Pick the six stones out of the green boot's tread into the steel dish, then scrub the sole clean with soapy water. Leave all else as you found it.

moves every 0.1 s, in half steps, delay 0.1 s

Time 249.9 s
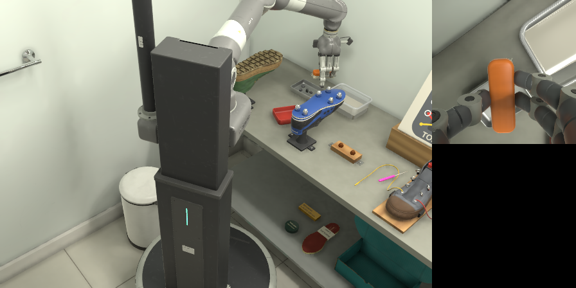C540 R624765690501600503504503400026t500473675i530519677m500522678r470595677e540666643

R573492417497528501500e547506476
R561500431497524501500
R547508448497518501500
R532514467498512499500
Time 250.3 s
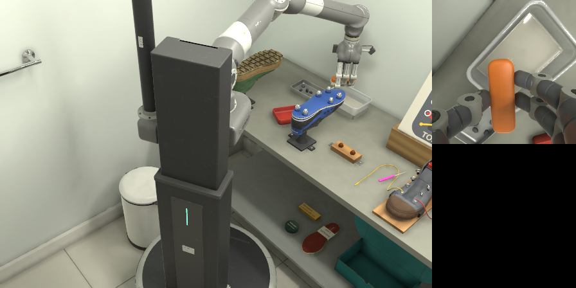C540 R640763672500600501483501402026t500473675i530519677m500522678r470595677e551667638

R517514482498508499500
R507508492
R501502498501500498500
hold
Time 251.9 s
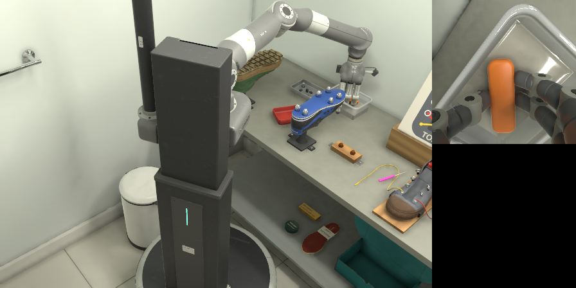C540 R645784668500600500476500403026t500473675i530519677m500522678r470595677e558680636

hold
R499486502
R500472500
R500454500
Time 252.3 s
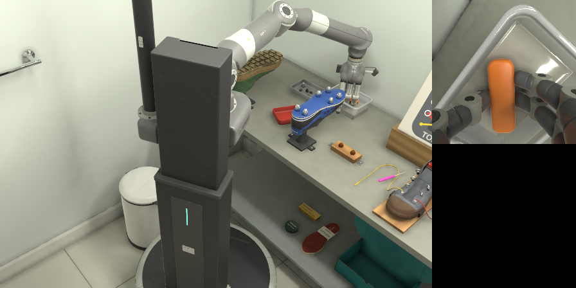C540 R645783668500600500476500403026t500473675i530519677m500522678r470595677e557679636

R500444500
R497442510500494500500
R489448519499484502500
R474452531499468502500
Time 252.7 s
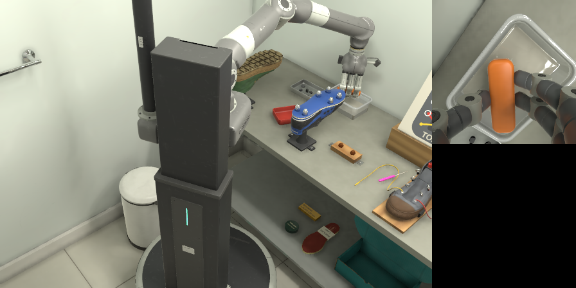C540 R645771669501600500478501402026t500473675i530519677m500522678r470595677e555672636

R458456539499454502500t500520493
R446462537498446504500e463468514
R443466533498444504500
R444470531499446502500
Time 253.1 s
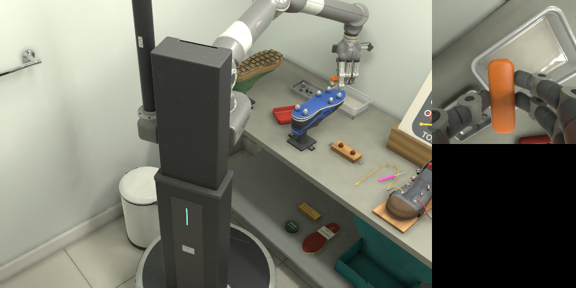C540 R636762676499600500510500401026t500472675i530519677m500522678r470595677e550665638

R443470530499446502500
R439470528498444504500
R440470526498446504500
R441470525500446504500
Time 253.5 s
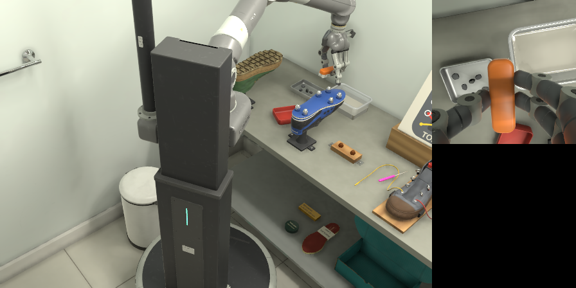C540 R621754683498600499556500417026t500472675i530519677m500522678r470595677e539653639

R439470524500444504500
R437470523500446504500
R436470525500446504500
R437470523500446504500
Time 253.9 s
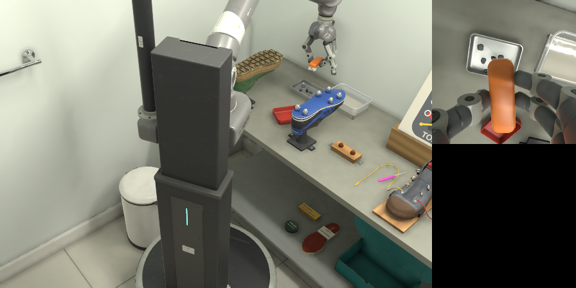C540 R609748688497600498582501443026t500472675i530519677m500522678r470595677e533646638

R436472522500446504500
R436474522500446504500
R435476524500444504500
R435478524500446504500
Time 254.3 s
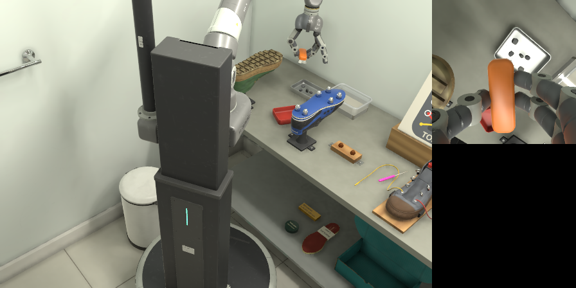C540 R595742693496600497598504483026t500472675i530519677m500522678r470595677e527638636

R435478524500446504500m500478491
R433482523502446505500
R435486524502446505500
R439496524502450505500
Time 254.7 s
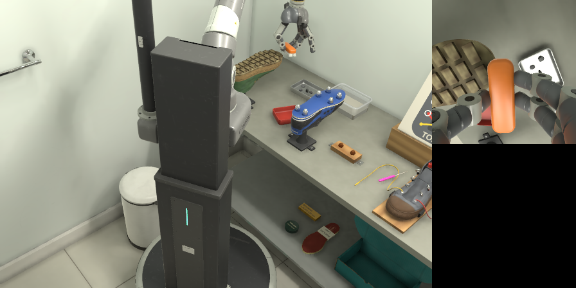C540 R580738698494600496597507525026t500472675i530519677m500522678r470595677e522632633

R446504520503458504500e481496501
R464514512501472503500
R483518507499486502500
R496520503
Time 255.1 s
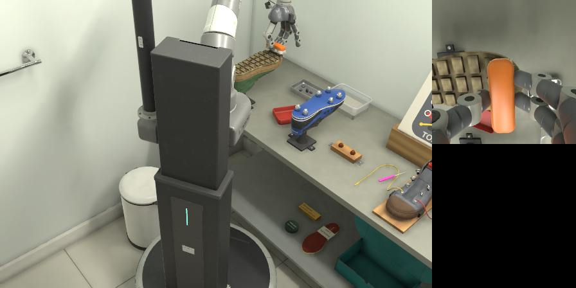C540 R568738702493600495583508555026t500472675i530519677m500522678r470595677e518631633

R500516500
R498508499
R497508501500500500500
hold
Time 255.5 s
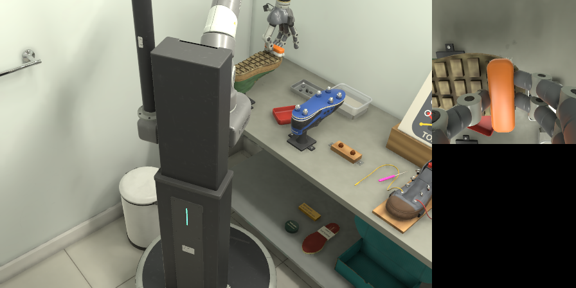C540 R568741702493600495582509556026t500472675i530519677m500521678r470595677e518632634

R497506501
R494506499
R474506486
R448504470
